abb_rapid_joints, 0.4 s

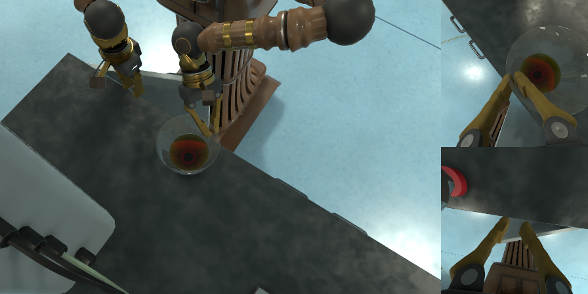R joints 115 5 75 77 -63 -77 -104, 479 54 498, 3 12 -99, -14 -98 -12, 22. L joints 131 37 53 119 82 89 -41, 469 268 494, 37 49 -79, 88 -45 13, 2. Torso joints 271. Camera 769 454 1271, -33 -17 -93, -54 84 4
T_ROB_R: MoveAbsJ [115.0,4.7,75.1,77.5,-63.0,-76.6,-103.7], vmax, fine, tool0;
T_ROB_R: g_MoveTo 21.5;
T_ROB_L: MoveAbsJ [130.9,37.0,53.3,118.9,82.1,88.9,-40.8], vmax, fine, tool0;
T_ROB_L: g_MoveTo 2.1;
Set_torso [270.7];

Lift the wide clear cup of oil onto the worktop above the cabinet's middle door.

T_ROB_R: MoveAbsJ [114.4,16.6,72.6,98.4,-70.9,-66.7,-97.2], vmax, fine, tool0;
T_ROB_R: g_MoveTo 18.5;
T_ROB_L: MoveAbsJ [132.2,44.9,49.1,116.2,76.3,85.6,-50.9], vmax, fine, tool0;
T_ROB_L: g_MoveTo 0.0;
